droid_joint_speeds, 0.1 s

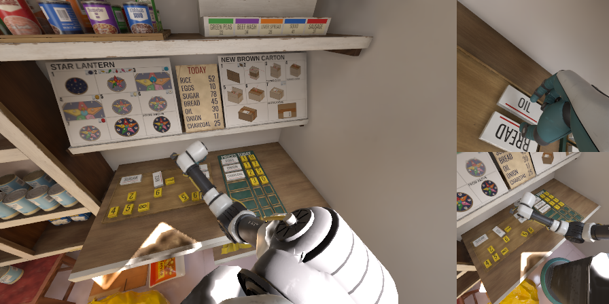R joints 30 10 77 -9 -74 29, 588 -362 59, 1 -1 -100, 85 -53 2, 23, tips 15 21 124, 15 74 125, 7 44 74, -10 40 66, -22 39 60. Torso joints 448. Base. Head -45 40. Camera 52 -64 660, 54 -54 -65, -71 -71 0

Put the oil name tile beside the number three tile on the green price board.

[0.12, 0.03, -0.33, 0.02, 0.25, -0.02, 0.70, 0.005, -0.019, 0.000, 0.000, 0.020, 0.000, 0.000, 0.000, 0.000, 0.000, 0.000, 0.000, 0.000, 0.000, 0.000, 0.000, 0.000, 0.000, 0.00, 0.00, 0.00]
